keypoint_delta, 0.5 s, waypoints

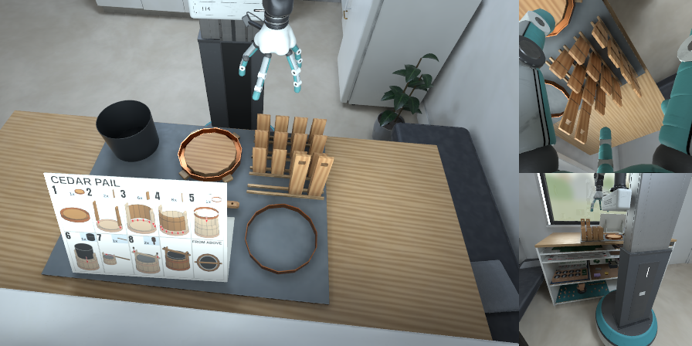R 46 570 721, 0 100 0, 100 0 -10, 157, tips 0 -87 147, 113 -37 129, 51 70 147, -51 70 147, -113 -37 129. Base. Camera 1704, 1 83 56, 100 -2 0

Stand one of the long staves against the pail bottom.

R511500471542501533458501465t500515500i500500500m489484500r511484500l500500500 B500500500
